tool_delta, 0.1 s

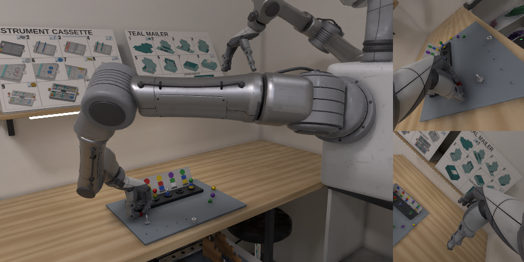R 150 45 1183, 0 100 0, -73 0 69, 104, tips 9 -10 133, 25 112 135, 7 113 135, -11 113 131. L -191 485 927, 1 100 1, -68 2 -73, 0, tips 18 -41 122, 19 -66 123, 7 -47 77, -11 -44 69. Base. Camera 497, -1 23 97, 100 2 0

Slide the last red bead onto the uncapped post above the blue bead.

R501500500t500500500 L499494475500500490500t500496499i501504499m500500497r500500497 B500500500
